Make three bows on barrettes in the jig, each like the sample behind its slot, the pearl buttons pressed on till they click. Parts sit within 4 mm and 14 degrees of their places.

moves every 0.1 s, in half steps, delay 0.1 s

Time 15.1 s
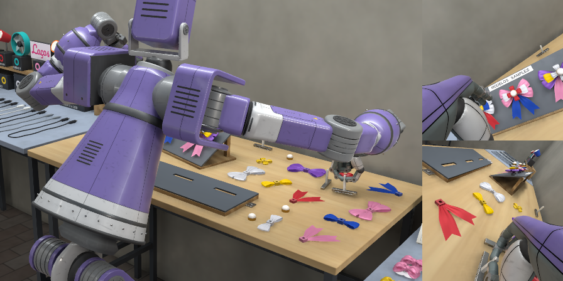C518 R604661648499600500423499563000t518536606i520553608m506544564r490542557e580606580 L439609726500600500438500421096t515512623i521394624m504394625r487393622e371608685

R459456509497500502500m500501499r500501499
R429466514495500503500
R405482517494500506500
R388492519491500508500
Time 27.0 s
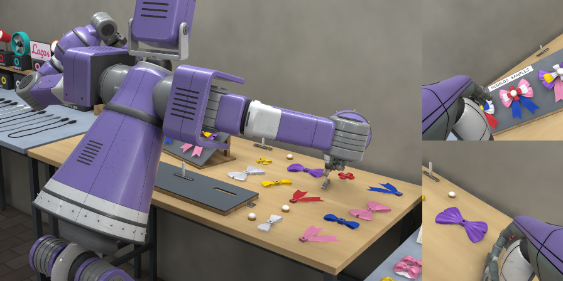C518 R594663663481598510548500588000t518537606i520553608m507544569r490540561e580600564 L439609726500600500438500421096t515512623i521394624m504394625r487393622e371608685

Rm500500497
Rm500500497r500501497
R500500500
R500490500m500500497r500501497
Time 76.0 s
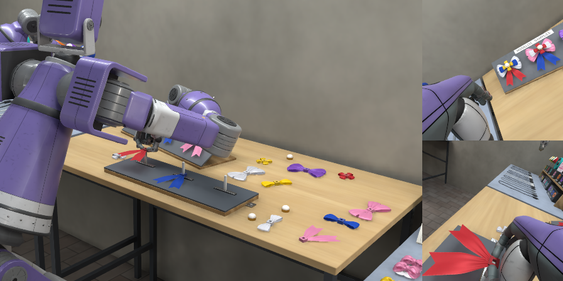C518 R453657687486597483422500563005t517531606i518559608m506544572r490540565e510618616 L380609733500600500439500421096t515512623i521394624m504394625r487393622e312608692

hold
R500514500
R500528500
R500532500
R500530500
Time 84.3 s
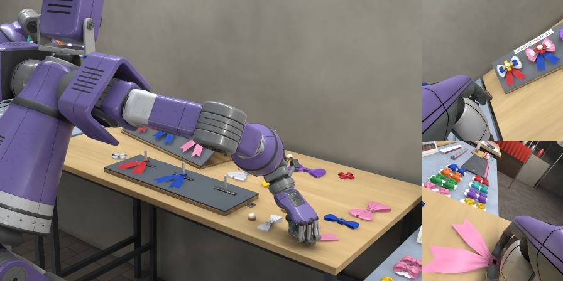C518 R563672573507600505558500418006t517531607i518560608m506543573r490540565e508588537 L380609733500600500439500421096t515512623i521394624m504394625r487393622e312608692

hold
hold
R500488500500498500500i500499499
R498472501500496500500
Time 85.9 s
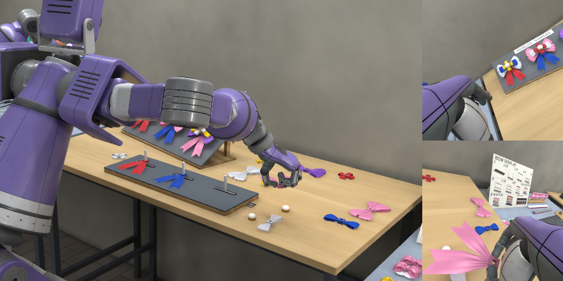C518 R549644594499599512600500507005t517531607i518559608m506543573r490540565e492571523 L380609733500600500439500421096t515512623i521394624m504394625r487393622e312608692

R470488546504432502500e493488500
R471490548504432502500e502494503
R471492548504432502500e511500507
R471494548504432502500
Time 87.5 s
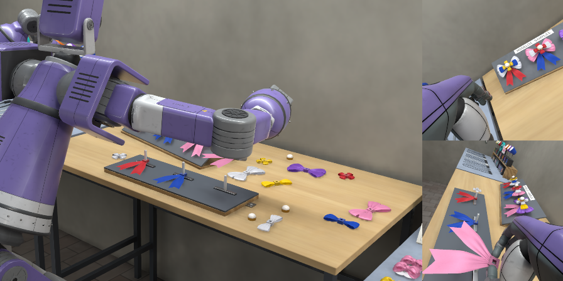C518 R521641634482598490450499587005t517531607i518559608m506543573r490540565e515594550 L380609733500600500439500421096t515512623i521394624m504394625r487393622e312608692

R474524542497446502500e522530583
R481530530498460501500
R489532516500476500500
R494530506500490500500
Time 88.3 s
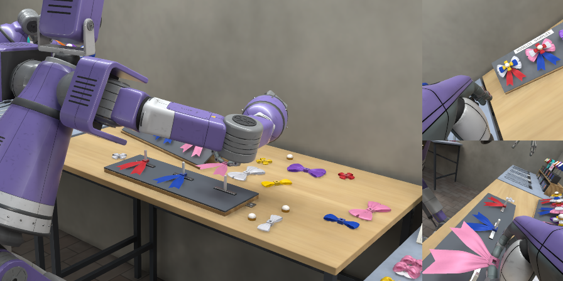C518 R515649642486597482421500562005t517531607i518559608m506543573r490540565e521604570 L380609733500600500439500421096t515512623i521394624m504394625r487393622e312608693

R501500497
R501506490
R500514481
R501518478502500499500t501500499
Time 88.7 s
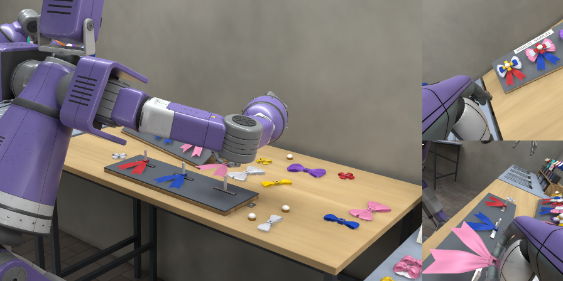C518 R515651640486597482422500562005t517531607i518559608m506543573r490540565e520604568 L380609733500600500439500421096t515512623i521394624m504394625r487393622e312608693

R500518481
R500516488
R500514496
R500512500
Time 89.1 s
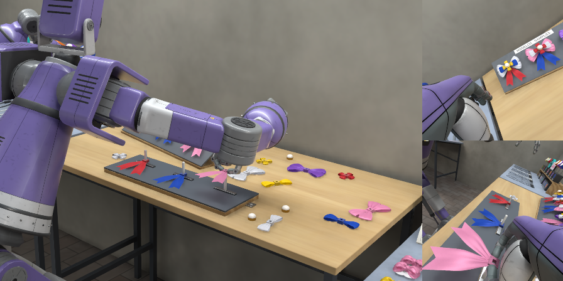C518 R515654638486598483421500562005t518531606i518559608m506543573r490540565e520604565 L380609733500600500439500421096t515512623i521394624m504394625r487393622e312608692

R500510500
R500508500t499500500
R500508500
R498506501
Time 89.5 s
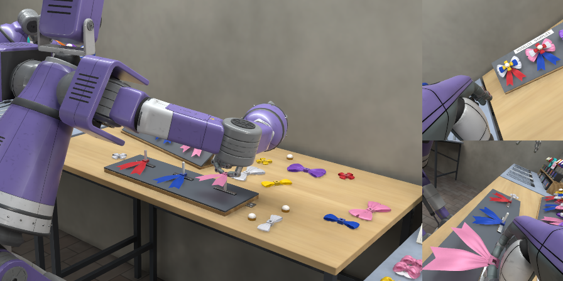C518 R516656638486598483421500562006t518531606i518559608m506543573r490540565e519605565 L380609733500600500439500421096t515512623i521394624m504394625r487393622e312608692

hold
R500500500
hold
R500502500
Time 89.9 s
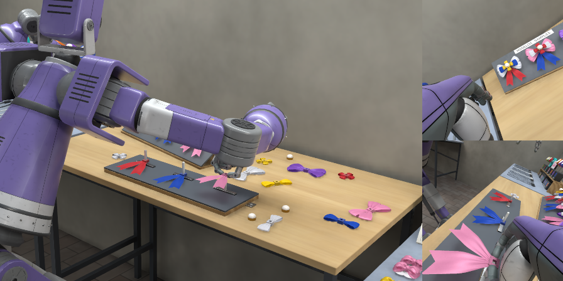C518 R515657638486598483421500562006t517531606i518559608m506543573r490540565e519605565 L380609733500600500439500421096t515512623i521394624m504394625r487393622e312608693

R500514500
R500526500
R501530502
R500530500
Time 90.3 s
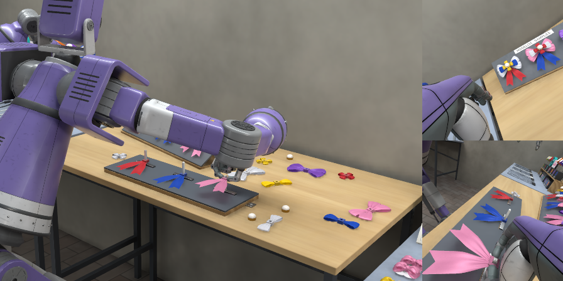C518 R515660638486598483421499562006t517531606i518559608m506543573r490540565e519606565 L380609733500600500439500421096t515512623i521394624m504394625r487393622e312608693

R500528500
R500522500
R500514500
Rt500499500i500501500
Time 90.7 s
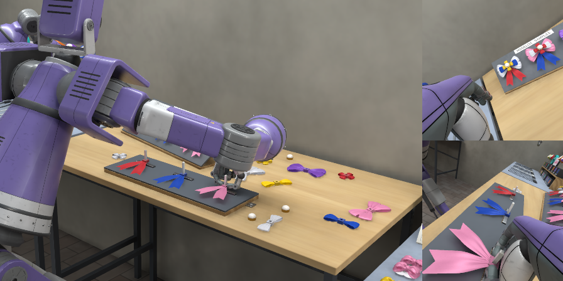C518 R515666638486598483421500562006t517531606i518559608m506543573r490540565e519608566 L380609733500600500439500421096t515512623i521394624m504394625r487393622e312608693

Rt500498500i500502500
Rt500497500i500503500
Rt499496500i499505500
Rt500496500i499507500m500500501r500500501
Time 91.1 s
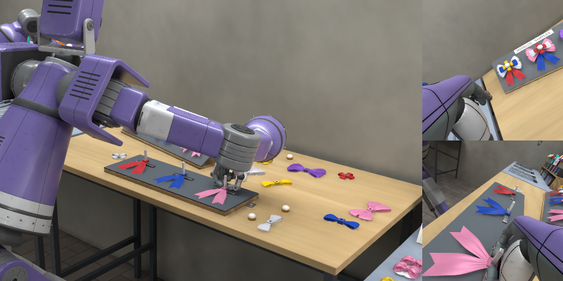C518 R515666638486598483421500562010t517528606i518562608m506543573r490540565e519608566 L380609733500600500439500421096t515512623i521394624m504394625r487393622e312608693

Rt500499500i499505500
hold
Rm500500501
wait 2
R500490500
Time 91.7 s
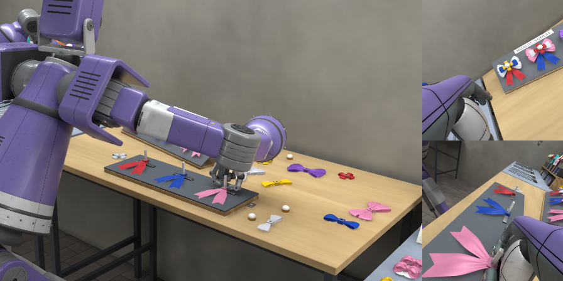C518 R515666638486598483421500562014t517527606i517567608m506543574r490540566e519608566 L380609733500600500439500421096t515512623i521394624m504394625r487393622e312608693

R500476500
R500458500
R500446500
R500452500
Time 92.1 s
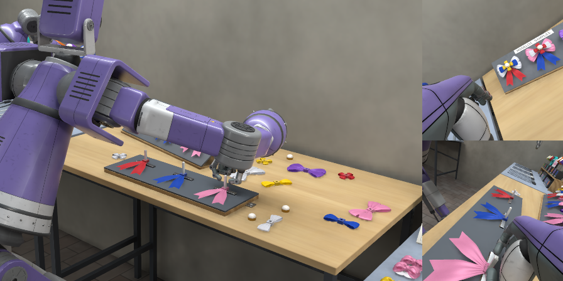C518 R515659638486598483421500562014t517527606i517567608m506543574r490540566e519607566 L380609733500600500439500421096t515512623i521394624m504394625r487393622e312608693

R500468500
R500486500
hold
R500500500
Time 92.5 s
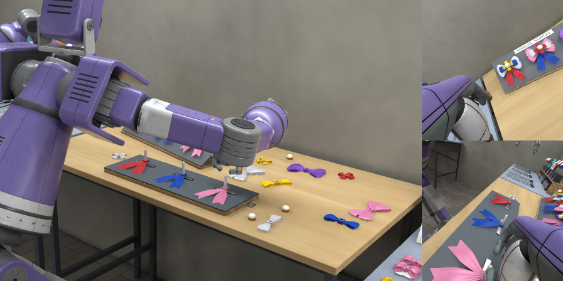C518 R515653638486598483421500562014t517527606i517567608m506543574r490540566e519605565 L380609733500600500439500421096t515512623i521394624m504394625r487393622e312608693

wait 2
Rt501497505i499504506
Rt501488514i498516515
Rt500474518i498529516
Rt500468513i499532509
Rt499473504
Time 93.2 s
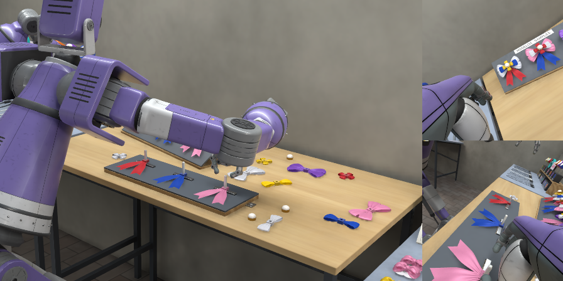C518 R515654638486598483421500562043t518509623i515590624m506543574r490540566e519605565 L380609733500600500439500421096t515512623i521394624m504394625r487393622e312608693

Rt498485499i501509499
Rt498494498
Ri500501500
Rt499505501i500498501
R503500505t499511501i499492501
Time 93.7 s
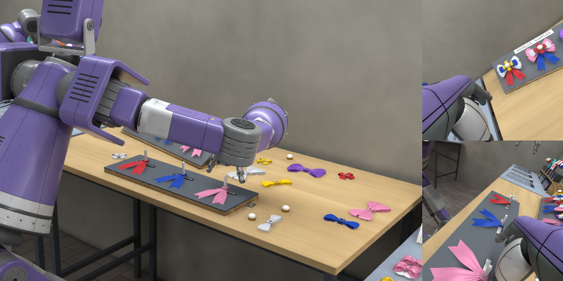C518 R515654638486598483421500562071t516488623i515605624m506543574r490540566e519605565 L380609733500600500439500421096t515512623i521394624m504394625r487393622e312608693

R504500511501502497500t500515501i500488501
R509502523502502496500i500488501
R512504532503502498500i500488500e504500523
R518506545505504497500t500502499i500488500
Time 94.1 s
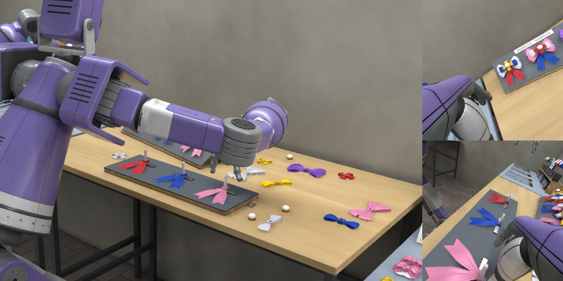C518 R517654640487598484422500563052t515501626i515593625m506543574r490540566e520605567 L380609733500600500439500421096t515512623i521394624m504394625r487393622e312608693

R523506558506504494500t500501498i500489500
R526508566508504493500t500507500i500488500
R528508570508506493500t500511500i500488500
R529508571508506493500t500511500i500488500
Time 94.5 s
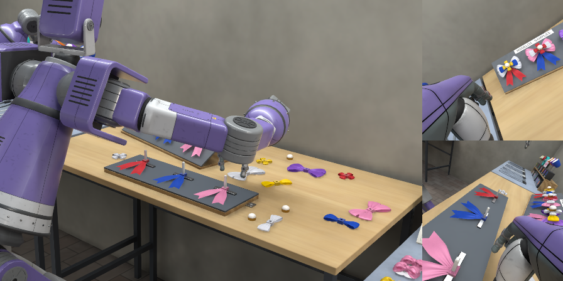C518 R521655652490599488424500565040t515506625i515579626m506543574r490540566e521607577 L380609733500600500439500421096t515512623i521394624m504394625r487393622e312608693

R528508574508506493500t500509500i500494500
R528508574508506490500t500509500i500495500
R527508572508506490500t500510500
R526508566508504493500t500503499i500494499
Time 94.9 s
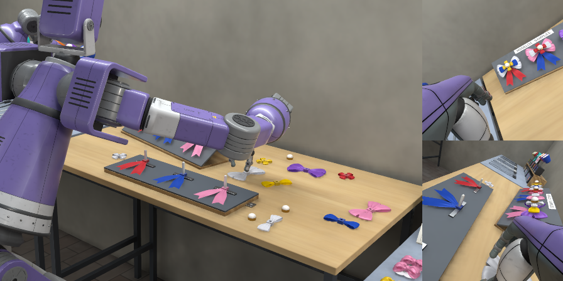C518 R528657670495600495427500568021t515520625i515568626m506543574r490540566e520610594 L380609733500600500439500421096t515512623i521394624m504394625r487393622e312608693

R524506560506504494500t501519495i503479493m500500498r500501498e489492560
R520506549506504494500t500504500i499500500m500500501r500500501
R516504539506504494500t500511498i501492498m500500499r500500499
R511504526t499495502i498512503m500500501r500500501
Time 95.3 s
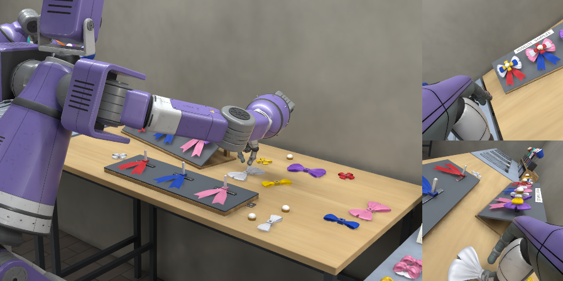C518 R533659682499600499429500570004t516532623i516558623m506543574r490540565e517609606 L380609733500600500439500421096t515512623i521394624m504394625r487393622e312608692

R508500516
R502500508r500500501
hold
hold
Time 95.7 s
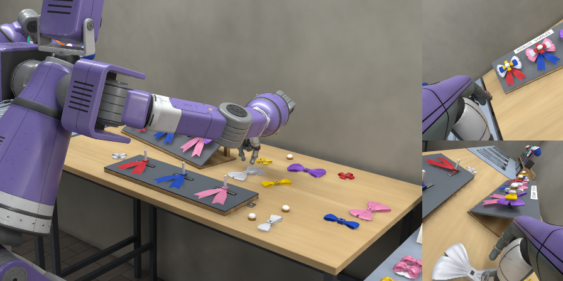C518 R535659685500600500430500571012t515528624i515566625m506543574r490540566e517608609 L380609733500600500439500421096t515512623i521394624m504394625r487393622e312608692

R498508492
R495514484499502498500
R498520480
R497524483500502500500
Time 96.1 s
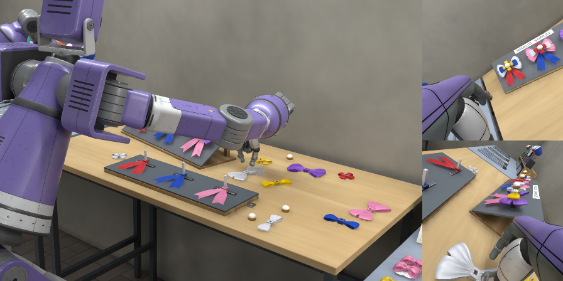C518 R534660684500600500430501571012t515528624i515566625m506543574r490540566e517609606 L380609733500600500439500421096t515512623i521394624m504394625r487393622e312608692

R497526488
R499524494
R499520498
R500514500
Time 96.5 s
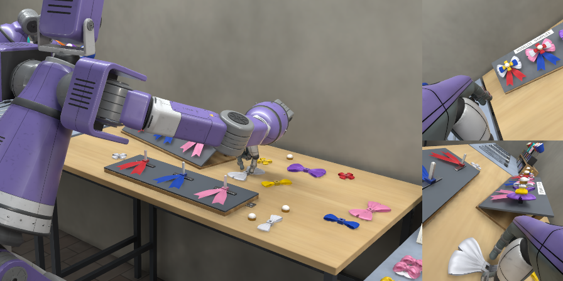C518 R534666681500600500430501572012t515528624i515566625m506543574r490540566e517612603 L380609733500600500439500421096t515512623i521394624m504394625r487393622e312608692

hold
R500502500
Rt500504500i500498500
Rt500506500i500496500
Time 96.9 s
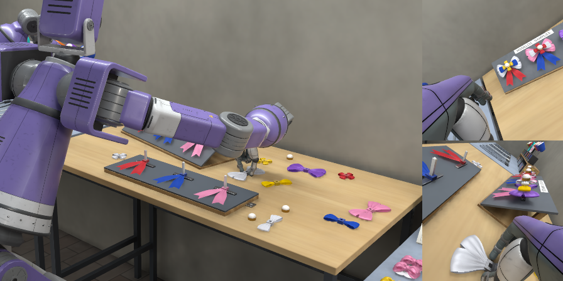C518 R534667681500600500430501572012t515528624i515566625m506543574r490540566e517613603 L380609733500600500439500421096t515512623i521394624m504394625r487393622e312608692

hold
Rt500505500i500496500
Rt500504500i500496500
Rt500499500i500498500
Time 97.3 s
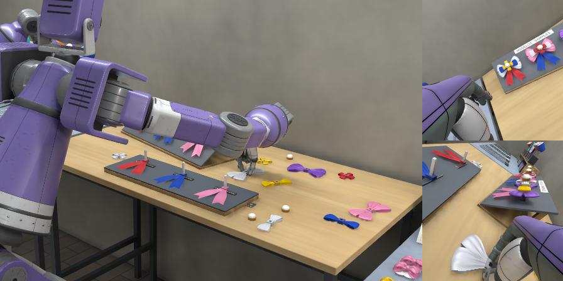C518 R534667681500600500430501572005t515533625i515563625m506543574r490540566e517613603 L380609733500600500439500421096t515512623i521394624m504394625r487393622e312608692

Rt500500499i500499499
Rm500500499r500500499
Rt500503500i500498500
hold
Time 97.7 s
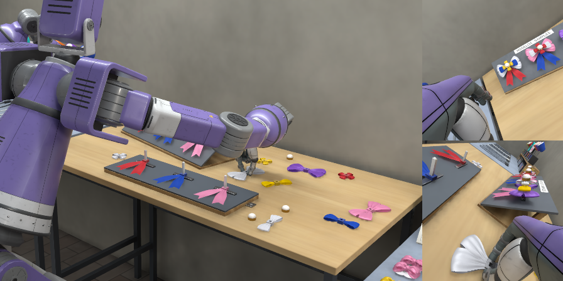C518 R534667681500600500430501572005t515533624i515562625m506543574r490540565e517613603 L380609733500600500439500421096t515512623i521394624m504394625r487393622e312608692

Rm500500499r500500499
hold
hold
R500490500
R500476500
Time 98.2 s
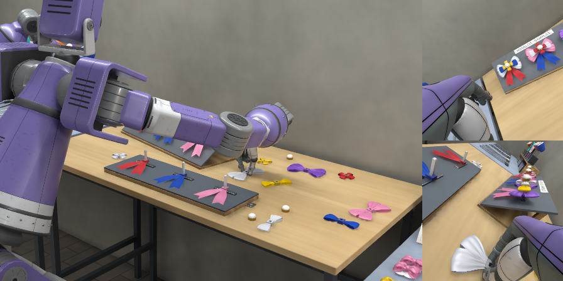C518 R534667681500600500430501572004t515534625i515562626m506543573r490540564e517612603 L380609733500600500439500421096t515512623i521394624m504394625r487393622e312608692

R494458501500504500500
R485450502500508500500
R464460503500520500500e513484455
R440474506500532500500
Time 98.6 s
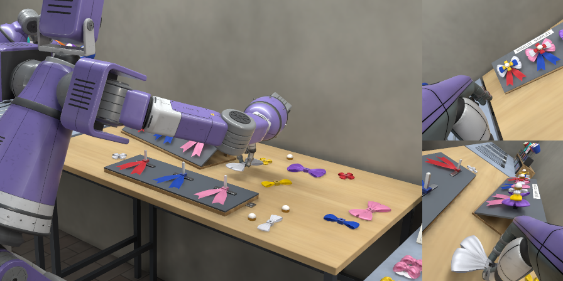C518 R531659681501600500434501575004t515534625i515562626m506543573r490540564e518610601 L380609733500600500439500421096t515512623i521394624m504394625r487393622e312608692

R414480508500546500500
R394478510501556502500
R385474511501560502500
R381474511501562502500
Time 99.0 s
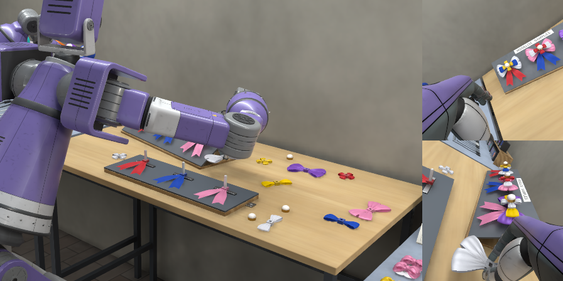C518 R513654683501600499464501593004t515534625i515562626m506543573r490540564e521608589 L380609733500600500439500421096t515512623i521394624m504394625r487393622e312608692

R381474511501562502500
R379476512501562502500
R384474513501564502500
R383472514501566502500
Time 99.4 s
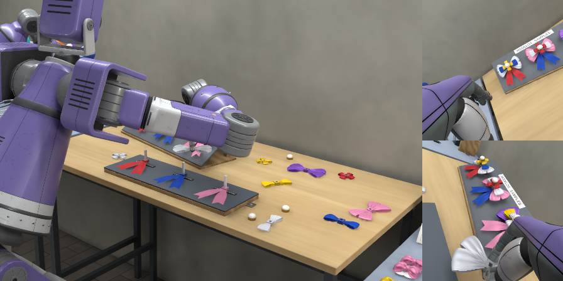C518 R487649685501600499508501600004t515534625i515562626m506543573r490540564e520609593 L380609733500600500439500421096t515512623i521394624m504394625r487393622e312608692

R387474514503562501500
R392476511502558499500e440510634
R409482508500550500500t501502499e440494618
R432490508498538501500e451478590
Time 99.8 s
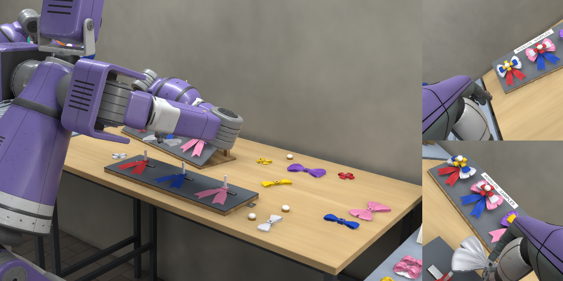C518 R463643688501600501550499586004t515534625i515562626m506543573r490540564e511613618 L380609733500600500439500421096t515512623i521394624m504394625r487393622e312608693

R464506506498522501500e472482550
R485518502e490492518
R497516499e498498501
R500506500500500500500
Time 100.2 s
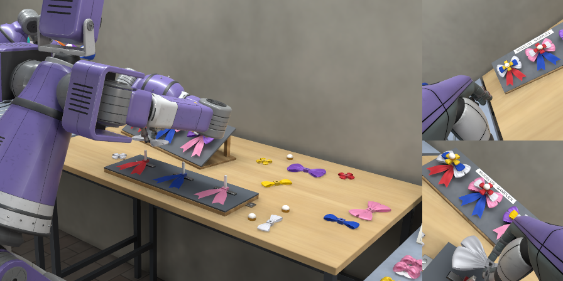C518 R456645689500600500562500579004t515534624i515562626m506543573r490540564e504610630 L380609733500600500439500421096t515512623i521394624m504394625r487393622e312608693

hold
hold
R492506495500496500500e502496499
R486514492500492500500e504490500
R485516490500490500500e504490500
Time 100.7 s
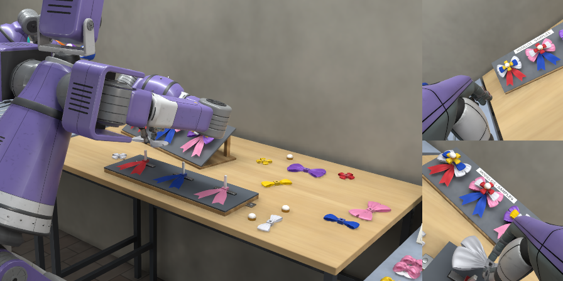C518 R455646688500600500560500580003t515534624i515562626m506543573r490540564e505609630 L380609733500600500439500421096t515512623i521394624m504394625r487393622e312608692

R489516493500490500500e503494498
R492514495e501500497
R497512499e499502498
R498510501
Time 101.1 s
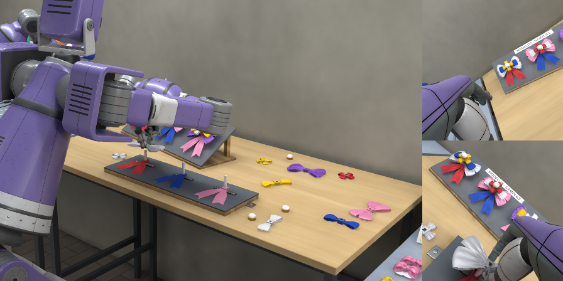C518 R453649687501600500556499583003t515534624i515562626m506543573r490540564e505608629 L380609733500600500439500421096t515512623i521394624m504394625r487393622e312608692

R500510500
R499510498
R500510500
R500506500t499501500
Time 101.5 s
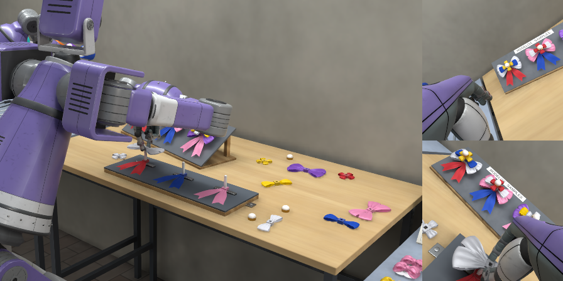C518 R453651687501600500556500583003t515534624i515562626m506543573r490540564e505610629 L380609733500600500439500421096t515512623i521394624m504394625r487393622e312608692

hold
hold
R500512500
R500522500
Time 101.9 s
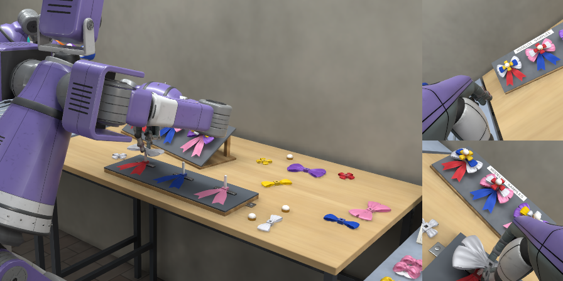C518 R453652687501600500556500583004t515534625i515562626m506543573r490540564e505610629 L380609733500600500439500421096t515512623i521394624m504394625r487393622e312608692

R500526500t500502499
R500526500
R500524500
R500520500t500501500
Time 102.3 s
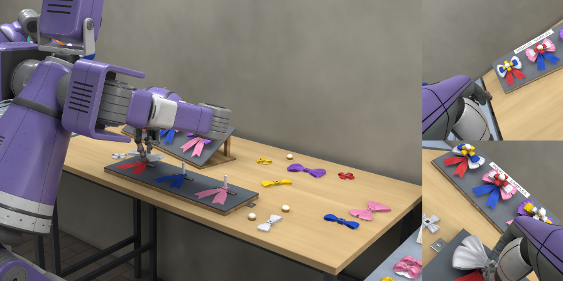C518 R453658687501600500556500583003t515534624i515562626m506543573r490540564e505613628 L380609733500600500439500421096t515512623i521394624m504394625r487393622e312608692

R502512499t500501500i500499500
Rt500499500i500501500
Rt500499500i500502500
Rt500498500i500502500
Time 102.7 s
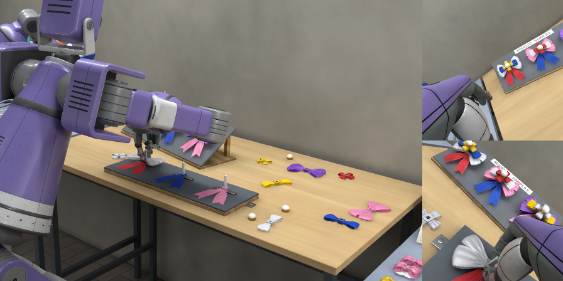C518 R453660687501600500556500583004t515534624i515562626m506543573r490540564e505614627 L380609733500600500439500421096t515512623i521394624m504394625r487393622e312608692

Rt500497500i500503500
Rt500494500i499506500
Rt500494500i499504500m500500501r500500501
hold
